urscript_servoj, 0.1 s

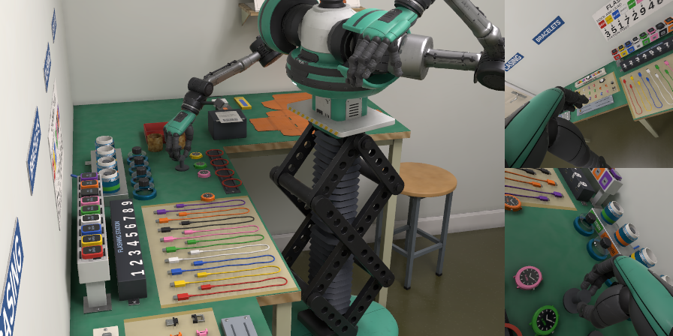R joints -34 56 8 126 44 -46 7, 347 -301 847, 0 -1 -100, 94 34 0, 17, tips 15 31 124, 24 64 125, 6 62 125, -10 40 65, -21 39 59. L joints 97 123 -50 119 111 -92 3, 236 476 1279, 0 0 -100, -100 0 0, 96, tips 15 12 123, 21 -106 124, 4 -106 125, -13 -107 122, -28 -104 102. Torso joints 330. Base. Camera 1070 1506 1634, -44 -81 -39, -88 47 0
servoj([-0.5852, 0.9692, 0.1463, 2.1932, 0.7744, -0.8023, 0.1166]) # right
rq_move(209) # right
set_thumb([0.015, 0.031, 0.124]) # right
set_index([0.024, 0.064, 0.125]) # right
set_middle([0.006, 0.062, 0.125]) # right
set_ring([-0.010, 0.040, 0.065]) # right
set_little([-0.021, 0.039, 0.059]) # right
servoj([1.6987, 2.1486, -0.8705, 2.0821, 1.9321, -1.6043, 0.0471]) # left
rq_move(0) # left
set_thumb([0.015, 0.012, 0.123]) # left
set_index([0.021, -0.106, 0.124]) # left
set_middle([0.004, -0.106, 0.125]) # left
set_ring([-0.013, -0.107, 0.122]) # left
set_little([-0.028, -0.104, 0.102]) # left
set_torso([0.330])
set_base([0.000, 0.000, 0.0000])

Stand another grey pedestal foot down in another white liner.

servoj([-0.5943, 0.9748, 0.1662, 2.2082, 0.7836, -0.8143, 0.1211]) # right
rq_move(249) # right
set_thumb([0.016, 0.037, 0.123]) # right
set_index([0.023, 0.062, 0.125]) # right
set_middle([0.006, 0.059, 0.124]) # right
set_ring([-0.010, 0.040, 0.063]) # right
set_little([-0.021, 0.040, 0.057]) # right
